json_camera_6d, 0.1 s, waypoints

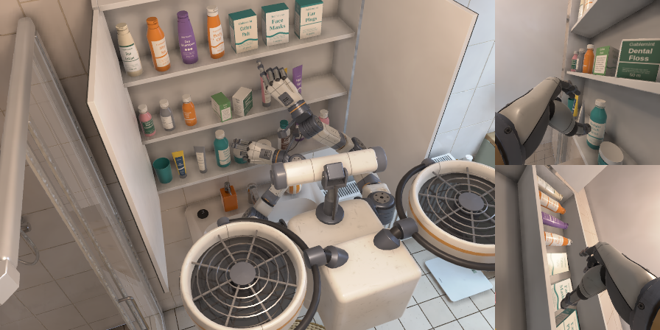R 79 -302 1354, -17 -87 47, -73 -21 -65, 72, tips 15 -12 123, 15 106 124, 6 43 75, -10 40 66, -22 39 60. L -11 -72 1590, -56 -16 81, 80 17 58, 67, tips 15 -6 125, 24 -87 126, 6 -88 125, -10 -40 66, -21 -40 60. Camera 2531, -6 -70 -72
{"right": {"position": [0.079, -0.302, 1.354], "rotation": [-0.667, 0.453, 0.591, -0.725, -0.214, -0.654], "gripper": 0.072, "thumb": [0.015, -0.012, 0.123], "index": [0.015, 0.106, 0.124], "middle": [0.006, 0.043, 0.075], "ring": [-0.010, 0.040, 0.066], "little": [-0.022, 0.039, 0.060]}, "left": {"position": [-0.011, -0.072, 1.590], "rotation": [0.230, -0.973, -0.033, 0.796, 0.168, 0.582], "gripper": 0.067, "thumb": [0.015, -0.006, 0.125], "index": [0.024, -0.087, 0.126], "middle": [0.006, -0.088, 0.125], "ring": [-0.010, -0.040, 0.066], "little": [-0.021, -0.040, 0.060]}}

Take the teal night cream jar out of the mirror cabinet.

{"right": {"position": [0.053, -0.239, 1.419], "rotation": [-0.548, 0.740, 0.390, -0.766, -0.256, -0.589], "gripper": 0.071, "thumb": [0.015, -0.012, 0.123], "index": [0.016, 0.106, 0.124], "middle": [0.006, 0.043, 0.075], "ring": [-0.010, 0.040, 0.066], "little": [-0.021, 0.039, 0.060]}, "left": {"position": [0.000, -0.023, 1.689], "rotation": [-0.205, -0.920, -0.334, 0.922, -0.296, 0.249], "gripper": 0.067, "thumb": [0.015, -0.005, 0.125], "index": [0.024, -0.087, 0.125], "middle": [0.006, -0.088, 0.125], "ring": [-0.009, -0.040, 0.066], "little": [-0.021, -0.040, 0.060]}}
